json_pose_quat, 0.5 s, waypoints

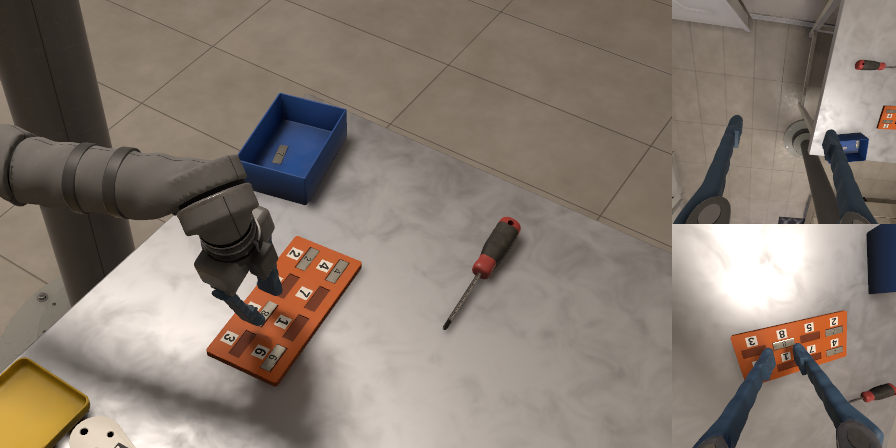R 651 -56 856, -9 24 -97, -34 90 26, 29. L 540 501 1102, 0 0 -100, 21 -98 0, 124. Camera 1371 -518 1886, -53 44 -73, 65 76 -2
{"right": {"position": [0.651, -0.056, 0.856], "rotation": [0.025, 0.177, -0.975, -0.129], "gripper": 0.029}, "left": {"position": [0.540, 0.501, 1.102], "rotation": [0.000, 0.994, 0.107, 0.000], "gripper": 0.124}}

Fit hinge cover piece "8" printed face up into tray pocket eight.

{"right": {"position": [0.650, -0.045, 0.916], "rotation": [0.025, 0.181, -0.975, -0.129], "gripper": 0.080}}
